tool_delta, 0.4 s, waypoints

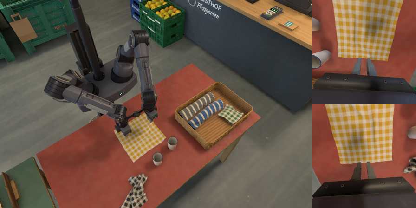R -197 1105 594, 1 100 0, 57 0 -82, 16. L -49 1102 693, 0 100 0, -58 0 82, 16. Base. Camera 1216, -1 80 59, 100 1 0

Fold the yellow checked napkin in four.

R496506570501499498520 L494499572500500498520 B500500500
